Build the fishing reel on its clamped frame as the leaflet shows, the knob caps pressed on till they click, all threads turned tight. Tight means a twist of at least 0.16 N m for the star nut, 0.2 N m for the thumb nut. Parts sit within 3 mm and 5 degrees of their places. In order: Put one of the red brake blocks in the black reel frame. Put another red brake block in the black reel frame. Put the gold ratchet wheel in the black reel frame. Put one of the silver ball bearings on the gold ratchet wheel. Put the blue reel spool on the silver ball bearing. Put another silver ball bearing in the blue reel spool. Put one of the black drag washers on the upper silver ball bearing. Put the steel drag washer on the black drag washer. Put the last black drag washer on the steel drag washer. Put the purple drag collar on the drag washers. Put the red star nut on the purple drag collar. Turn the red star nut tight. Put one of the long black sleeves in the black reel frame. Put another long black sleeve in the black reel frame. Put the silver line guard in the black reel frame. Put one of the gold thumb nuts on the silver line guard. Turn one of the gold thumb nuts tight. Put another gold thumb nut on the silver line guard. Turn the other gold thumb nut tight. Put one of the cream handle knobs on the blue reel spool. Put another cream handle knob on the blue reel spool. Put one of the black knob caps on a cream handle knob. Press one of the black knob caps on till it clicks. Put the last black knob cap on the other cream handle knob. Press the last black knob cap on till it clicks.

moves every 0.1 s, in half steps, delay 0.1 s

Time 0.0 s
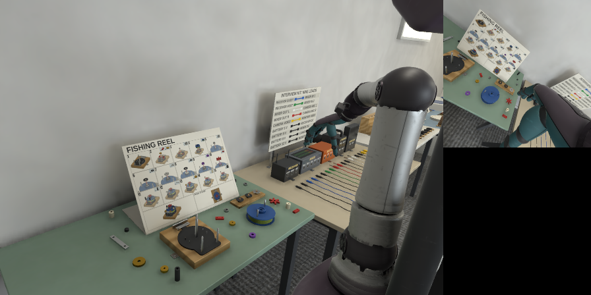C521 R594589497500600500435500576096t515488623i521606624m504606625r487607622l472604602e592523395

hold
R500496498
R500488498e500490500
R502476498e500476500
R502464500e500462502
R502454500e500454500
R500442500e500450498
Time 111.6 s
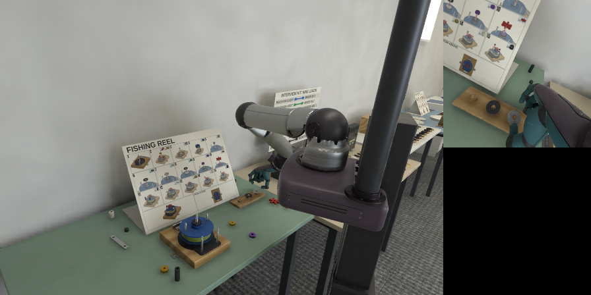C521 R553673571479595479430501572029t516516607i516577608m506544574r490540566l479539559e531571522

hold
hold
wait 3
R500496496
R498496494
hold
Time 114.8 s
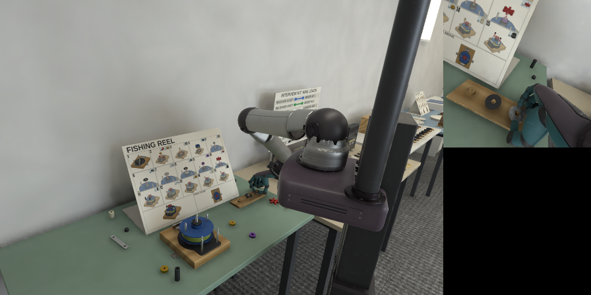C521 R553680571479596479430500572019t517522607i517568608m506544573r490540565l479539559e533575523

Rm500500497r500500497l501500497
Rm500500497r500500497
R500496498m500500497l500500498
R500482496m500500497r499500497l500500498
R496466490e484482494
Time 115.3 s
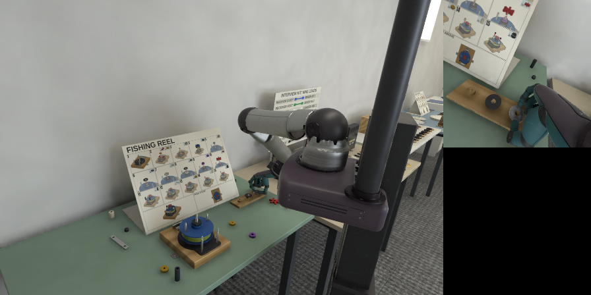C521 R553679571479596479430500572019t517523607i517568608m506544568r491540560l479539554e532575523

R482452472m500500497r500501497l500501498e466468484
R467448448e444458467
R449450423e432452455
R439454407m500501498r499501499l500501499e425448443
R435460397e425446435
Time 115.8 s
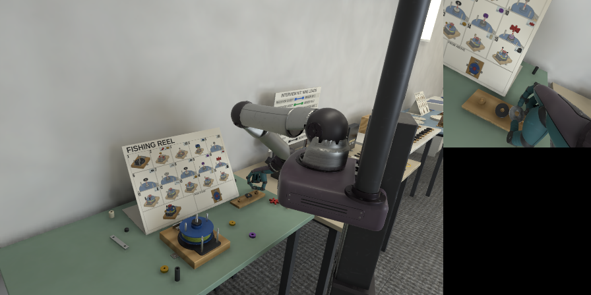C521 R548671564479596480431500572019t517523607i517568608m506544564r490541557l479540552e524568518

R433462395e429450429
R431466393t500505497r500502499l500501499
R431468393
R431470393e443448415
R431468393e447450407
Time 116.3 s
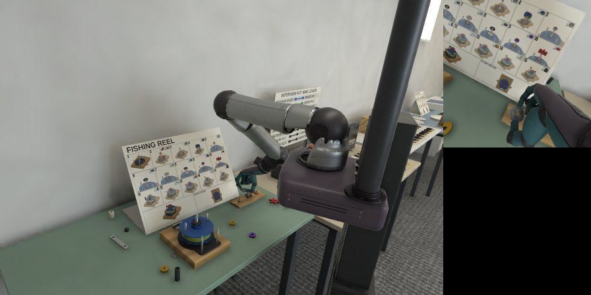C521 R531662539479596480431500572019t517523607i517569608m506545563r490543556l478542551e505554498

R431468393e453446403
R429468395e461444400
R431470395e467440396
R431470395e475438392
R431468395e485434390
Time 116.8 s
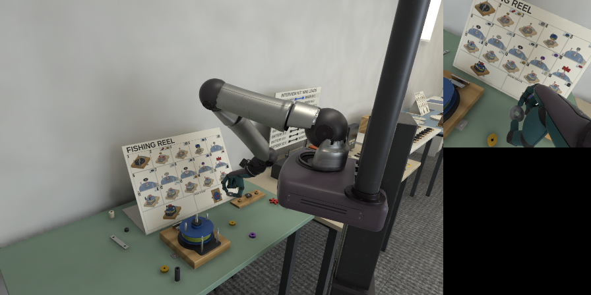C521 R515655516479596480431500572019t517523607i517569608m506545563r490543556l478542550e496541476

R431468395e493430386
R431470395e503432386
R431472395e513434386
R433474397e521436388
R437476401t500504498i501494497e527442394
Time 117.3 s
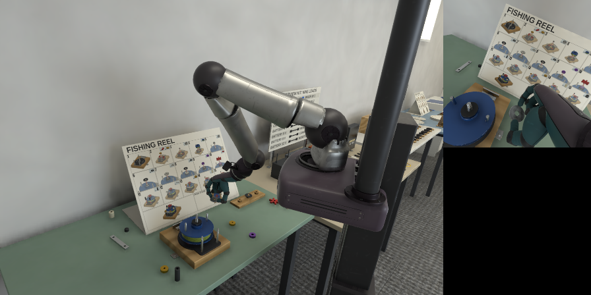C521 R499649492479596480431500572019t517523607i517569608m506545563r490543556l478542550e497526450

R445484411t500502499i501496498e527456408
R453494425t500501499i501497498m500500501r500499501l501499502e523474426
R467508450m500500503r500499502e511498450
R480520470t499501499r500499502l501499502
R492518488i500497499m500499502r500499502l500499502
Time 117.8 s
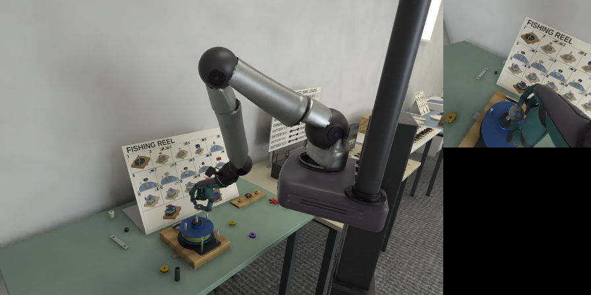C521 R487647476479596480430500572019t517523607i517569607m506545565r490542557l479541552e500521435

R498510496
R502500502500500502500
hold
hold
hold
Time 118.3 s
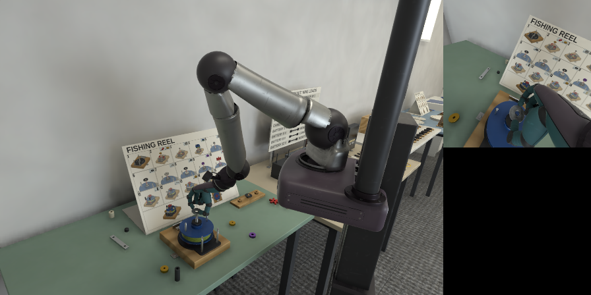C521 R486649475479596480430500572019t517523607i517569607m506544566r490541559l478540554e500522434

hold
hold
hold
hold
R504500502
R504500504
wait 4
R504502500
R506504500
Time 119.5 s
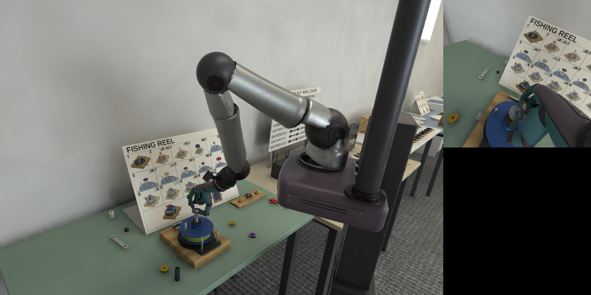C521 R487649475479596480430500572019t517523607i517569607m506544566r490541559l478540554e499523435

R504508500
R504510502
R502512502
R504512502
R502512500
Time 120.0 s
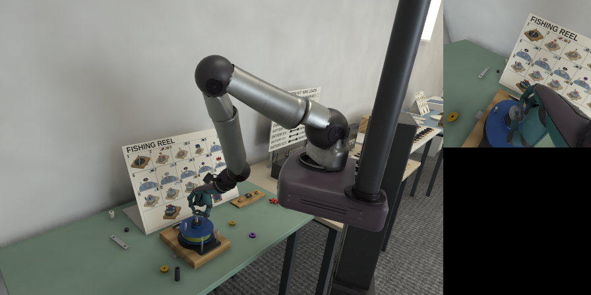C521 R487651475479596480430500572019t517523607i517569607m506544566r490541559l478540554e498526435

R502512500
R502512500
R504514502
R504514502
R502514502
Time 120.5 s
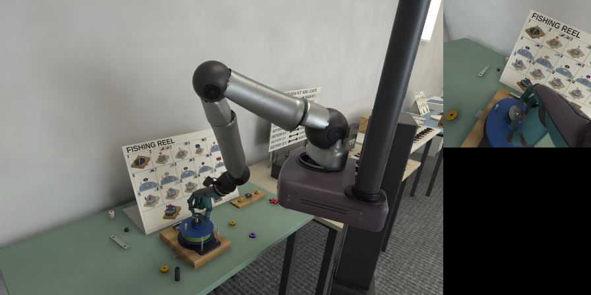C521 R487655475479596480430500572019t517523607i517569607m506544566r490541559l478540554e497529435

R502512500
R502512500
R502512500
R502512500
R504512502
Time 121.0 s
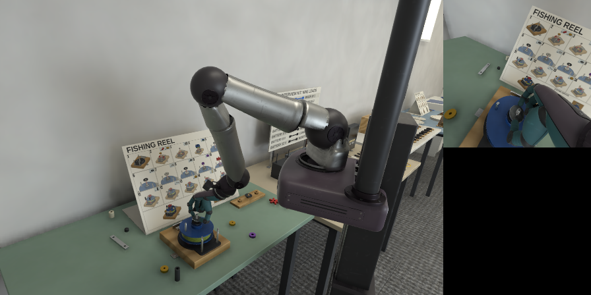C521 R487658475479596480430500572019t517523607i517569607m506544566r490541559l478540554e496532435

R504512502e496516494
hold
hold
Rt500501499m500500501
hold
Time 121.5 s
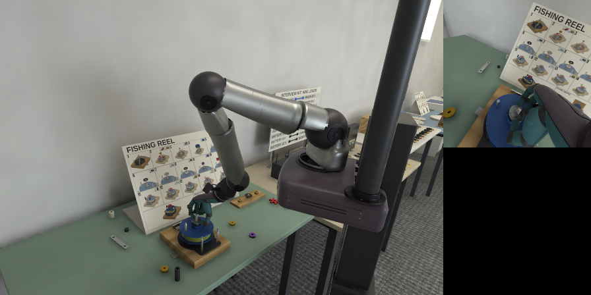C521 R487660475479596480430500572019t517523607i517569607m506544566r490541559l478540554e495534435

hold
Ri500498500
Rt499500500i500499500m500500499
Rt500498500i500502500
Rt499495501i499504500
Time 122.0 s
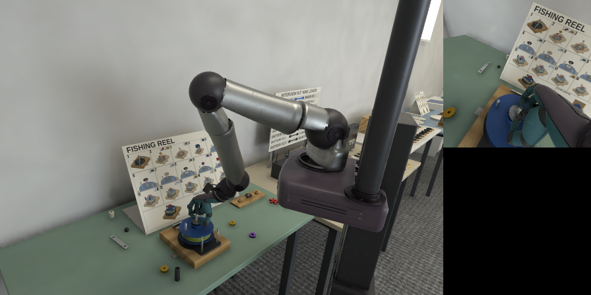C521 R487660475479596480430500572019t517523606i517569608m506544567r490541559l478540554e495534435

Rt499495500i499507500m500500502r500500501l500500501
Rm500500505r500500503l500500502
Rt500499500m500500506r500500503
R502494500t501499500i500502500m500500505r500501503l500500502
R502474500r500500502
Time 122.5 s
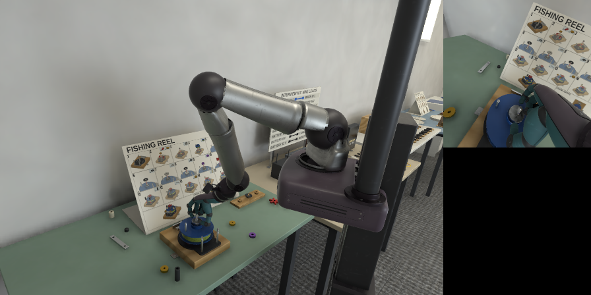C521 R487660475479596480430500572028t516518607i516576608m506544572r490541562l478540556e495534435

R506452506t500499500m500500502r500500502l500500502
R520444528
R537452556r500500502l501500502
R553474581r500499501e491498576
R563494597r500499501e483528592
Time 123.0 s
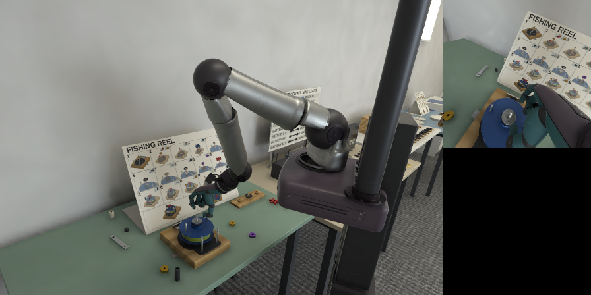C521 R489651479479596480430500572029t516517607i516577608m506544574r490542565l478540558e497526439

R569512603r500499501l500499501e479550602
R571520605e485560612
R569522605e493562614
R569524605e501562612
R569524605e509558610
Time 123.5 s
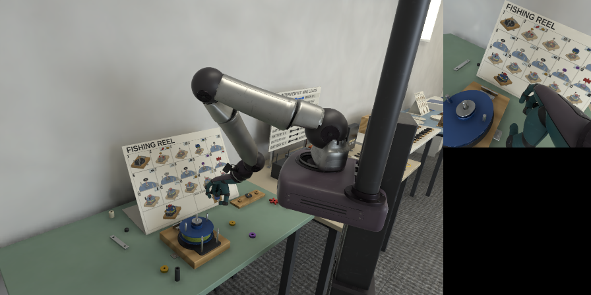C521 R505653503479596480430500572029t516516607i516577608m506544574r490540566l478539560e494538466

R571524605e519558610
R569524605e525556604
R569524605e531556598
R569524603e537552594
R569524603e545550592
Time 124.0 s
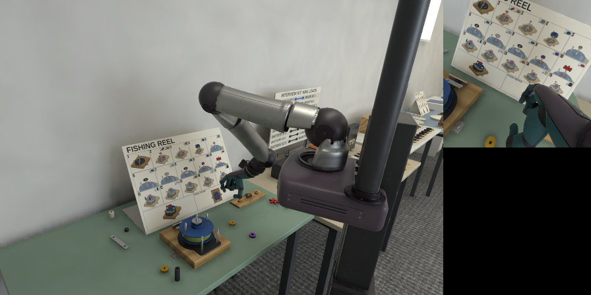C521 R519659524479595479430500572029t516516607i516577608m506544574r490540566l478539560e499549485

R569526603
R567528603
R565528599e555548575
R561528593e555552565
R553530581
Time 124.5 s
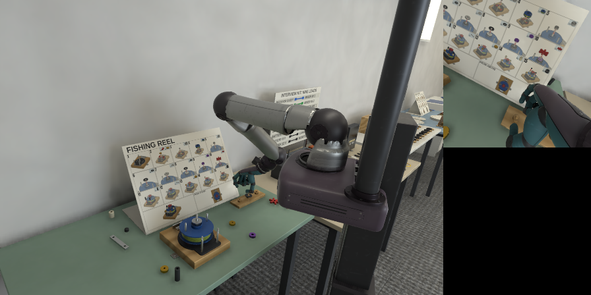C521 R533665547478595479430500572029t516516607i516577608m506544574r490540566l478539560e510560505

R543530564
R530536542
R518534524
R508522510
hold
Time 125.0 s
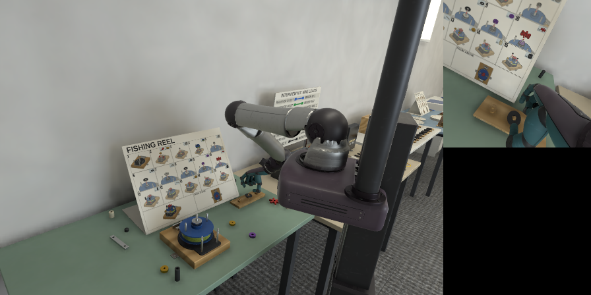C521 R542673561478595479430500572029t516516607i516577608m506544574r490540566l478539560e521569515

R502500498
hold
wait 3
R500498496
hold
hold
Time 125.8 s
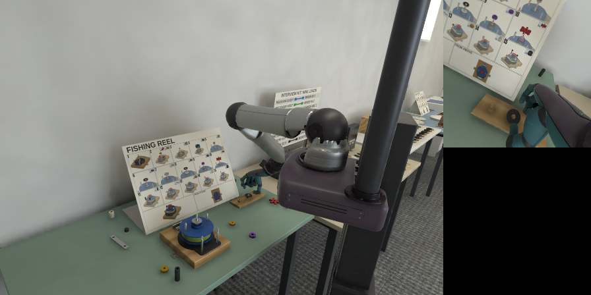C521 R542674561479595479430500572029t516516607i516577608m506544574r490540566l478539560e521569515

hold
R500498498
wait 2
R500514498
R500528498
R502536498
R502530498
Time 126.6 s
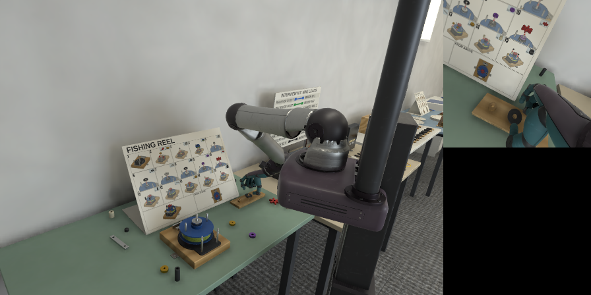C521 R542676561478595479430500572029t516516607i516577608m506544574r490540566l478539560e521571515

R502518498
hold
hold
hold
Rt501505500i501495500
hold
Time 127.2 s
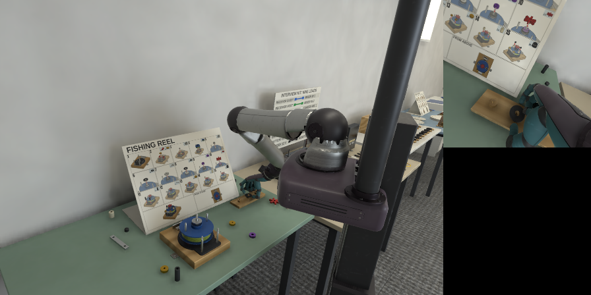C521 R542680561479595479430500572029t516517607i516577608m506544574r490540566l478539560e522573516

Ri500495500
Rt500503500i500495500
Ri500495500
Ri501495500
Ri500499500
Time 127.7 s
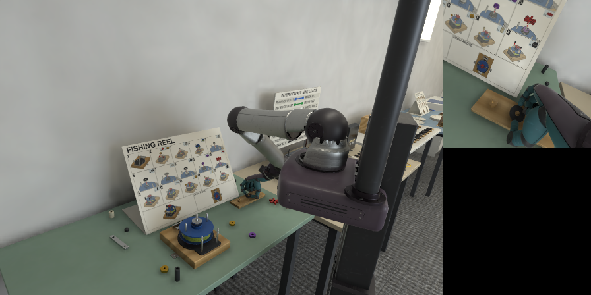C521 R542680561479595479430500572019t517522607i517569608m506544574r490540566l478539560e522573516

Rt500502499i500498499m500500499r500500499
Rt500504498i500496498m500500497r500500497l501500497
Rt500506498i501494498
Rt500505498m500500497r500500497
Rt500506498i501492497m500500497r500500497l501501497
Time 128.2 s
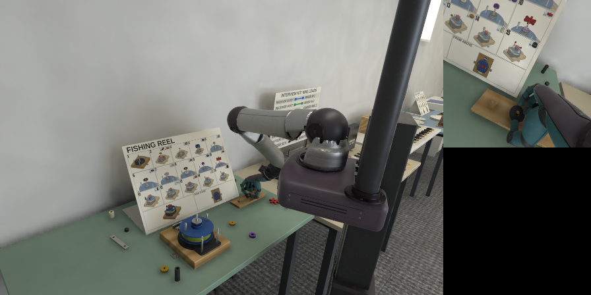C521 R542680561479595479430500572019t517523607i517569608m506544571r490540563l479539557e522573516

Rm500500497r500500497
R500496498m500500497r500500497l500500498
R500482498m500500497r500500497l500500498
R498466492e484480490
R486452474m500500497r500501498l500501498e468466478
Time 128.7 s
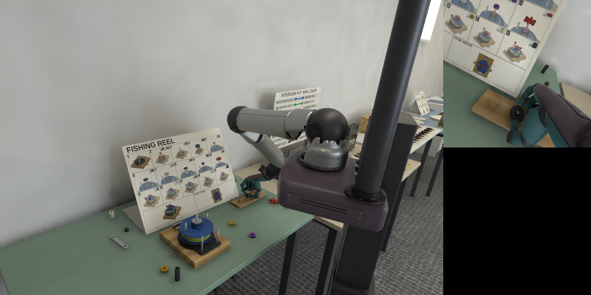C521 R542679561479595479430500572019t517523607i517569608m506544567r490540559l479540554e522573515

R471448450e456456466
R455448425e443450447
R445450409m500501498r499501499l500501499e435444433
R439456399e435444425
R437462395e441444421
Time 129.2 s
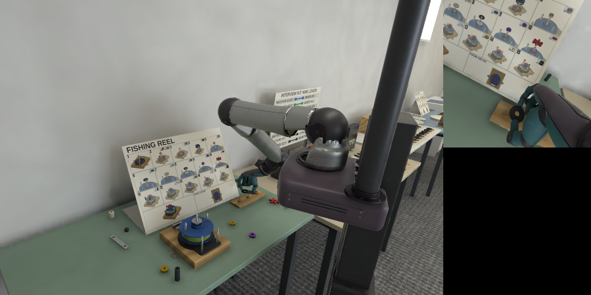C521 R534667547479596480431500572019t517523607i517569608m506544563r490541557l478541551e509561503

R435464395r500501499e445444415
R435464395e451442411
R435466395e457442408
R437466395e463438404
R437466395e469438398
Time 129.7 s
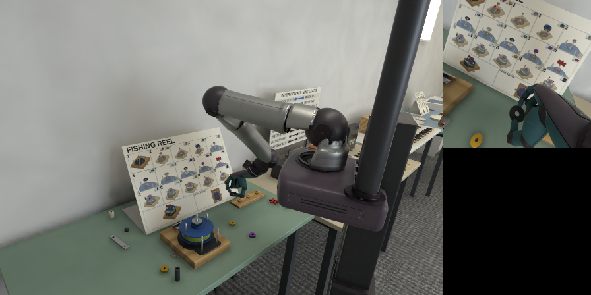C521 R519659524479596480431500572019t517523607i517569608m506545563r490542556l478542551e498548484

R437466395e477438394
R437466395e485436390
R437466395e493430386
R437466395e505430388
R437468395e513428386
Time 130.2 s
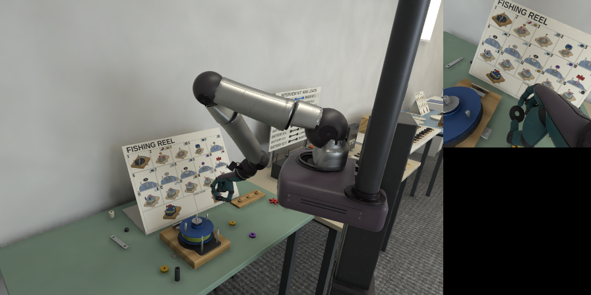C521 R504652501479596480431500572019t517523607i517569608m506545563r490542556l478542551e495533459

R437470399e523432390
R441474403e527440396
R447482413e529454410
R457492428e523470426
R469508450e511494448
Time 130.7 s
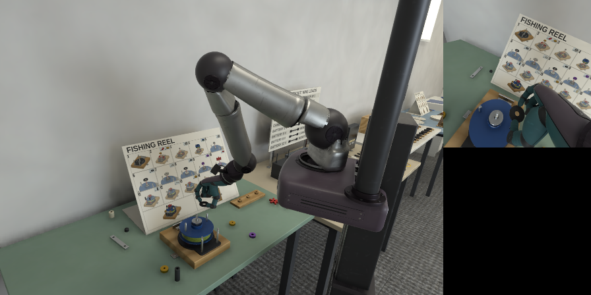C521 R490647480479596480430500572019t517523607i517569608m506545563r490542556l478542551e500521437

R482518470e500512468
R494518488e494516486
Re496510494
hold
hold
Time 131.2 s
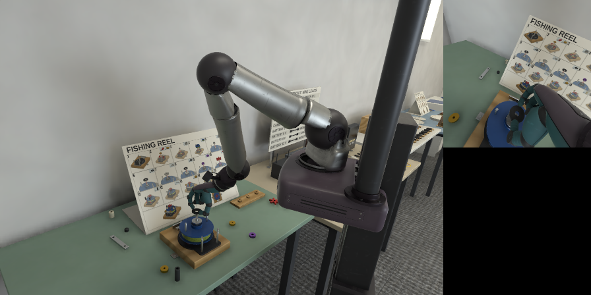C521 R486649475479596480430500572019t517523607i517569608m506545563r490542556l478542551e500523433

R502498500
hold
hold
R504500502
R504500504
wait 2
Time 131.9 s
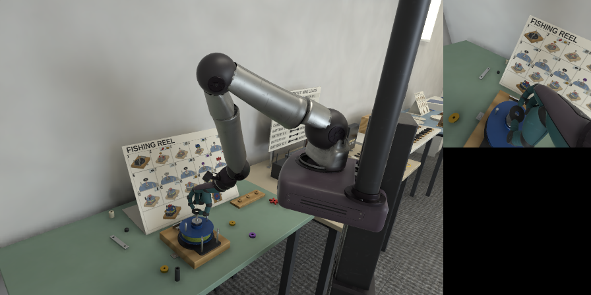C521 R486649475479596480430500572019t517523607i517569608m506545563r490542556l478542551e500523433

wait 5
R502502500
R502504500
R502510500
R502512502
R504512502
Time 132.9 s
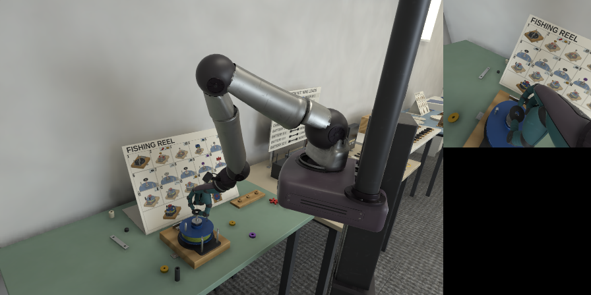C521 R486650475479596480430500572019t517523607i517569608m506545563r490542556l478542551e499524433

R504512502
R504512502
R502514502
R502514500
R502514500
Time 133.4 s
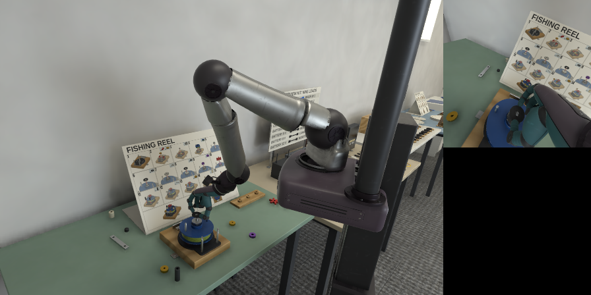C521 R486654475479596480430500572019t517523607i517569608m506545563r490542556l478542551e497528434

R502512500
R502512502
R504512502
R504514502
R502512500
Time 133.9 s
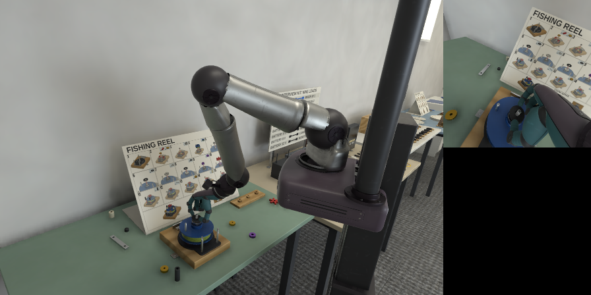C521 R486657475479596480430500572019t517523607i517569608m506545563r490542556l478542551e496531434

R502510500
R502506500
hold
hold
hold
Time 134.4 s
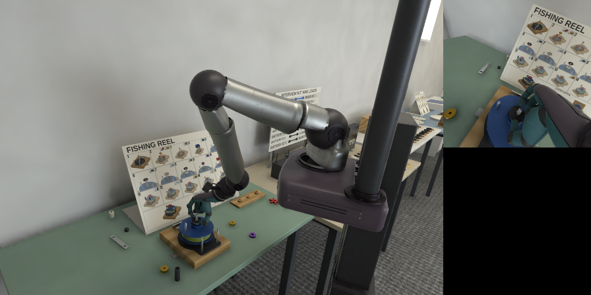C521 R486659475479596480430500572019t516523607i517569608m506545563r490542556l478542551e496533434

R504500500t500504498i501495498
Rt500501500i500499500
Rt500498500i500502500
Rt499495501i499504500
R504498500t499493500i499508500m500500502r500499501l500499501
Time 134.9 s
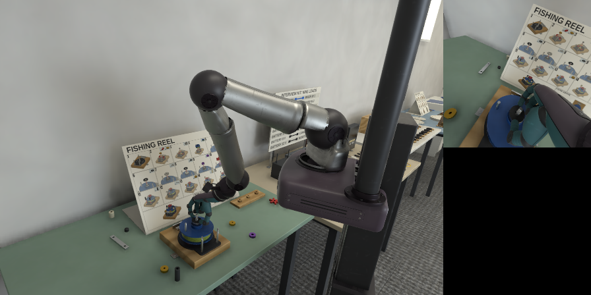C521 R487659475479596480430500572019t516523607i517569608m506545563r490542556l478542551e496534434

Rt499496500m500499506r500497503l500499504
Rt500499499m500498507r500499506l500499503
R502494500t501503499i500497499m500499509r500500509l501498507
R502474502t501504499r500500506l501499505e510476492
R506452502500504500500t501503500
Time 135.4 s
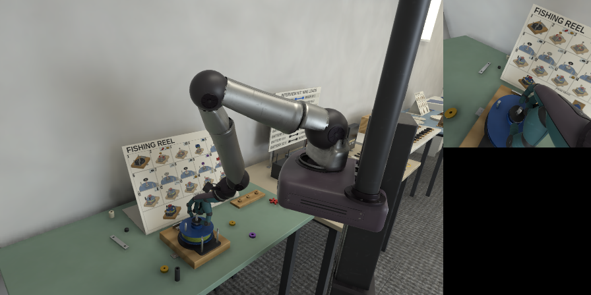C521 R487658474479596480430500572026t516518607i516575608m506543572r490540564l479539557e496532433

R526452508500518500500t500502500i500498500
R548468513500532500500t500499500i500500501l500500501
R566494519500542500500t500501500i500498500l501500500
R570512521500546500500t500499500i500501500l500500501
R572522523500546500500
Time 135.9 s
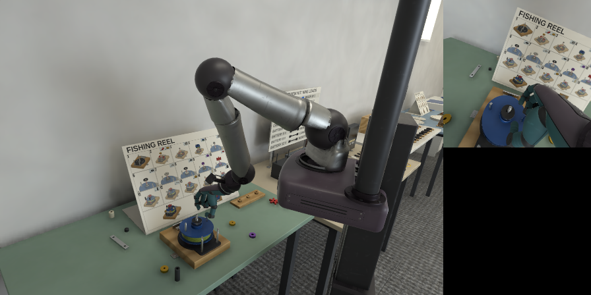C521 R495652477475596484446500584022t516521606i517572608m506543574r490540566l479539559e498528431

R572528521500546500500i500501500
R574528523500546500500e486548492
R572530521500546500500
R572532521500546500500
R570532521500546500500
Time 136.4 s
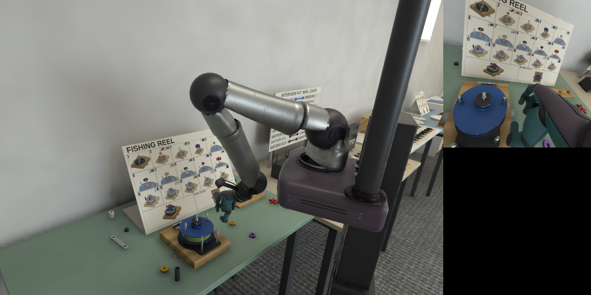C521 R510658482471595494478500598024t516520606i517573608m506543574r490540566l478539560e495538430

R570532521500548500500
R568534521500548500500
R570534521500546500500
R568536521500546498500e490544528
R568536521500546498500e492544528
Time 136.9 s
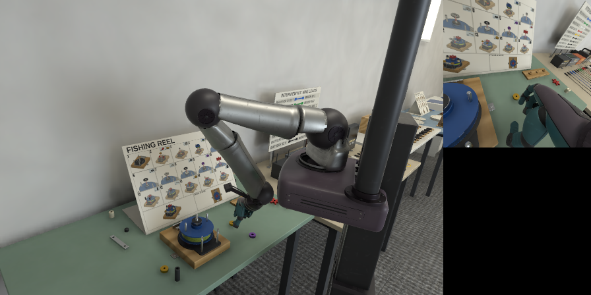C521 R525665487470595505514500599024t516520606i517573608m506543574r490540566l478539560e492548436

R566538519500546500500e490542534
R564540519500546500500e494546540
R558542517500544500500e494542540
R544544512498536500500e496540534
R528540508498526500500
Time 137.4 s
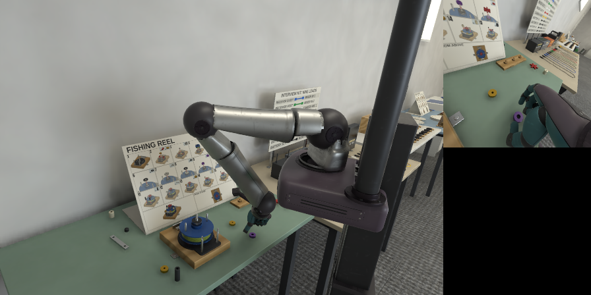C521 R537674491473595514545500589024t516520606i517573608m506543574r490540566l478539560e491556442

R516526504
R508512502
hold
R502500502
hold
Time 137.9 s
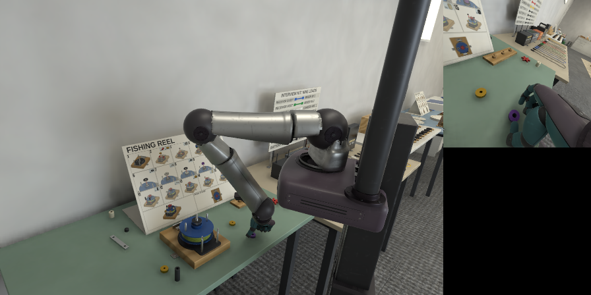C521 R541679491475596516555500584024t516520606i517573608m506543574r490540566l478539560e491561445

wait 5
R502514500
R500528500
R500536500
R502530500
R504518500
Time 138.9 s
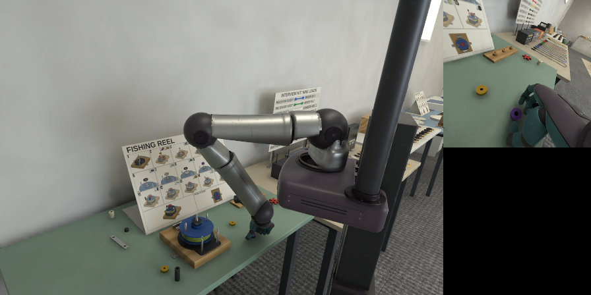C521 R541684491475596516555500584024t516520606i517573608m506543574r490540566l478539560e491565446

hold
hold
hold
R502500502500502500500t501505500i501495500
hold
Ri500495500
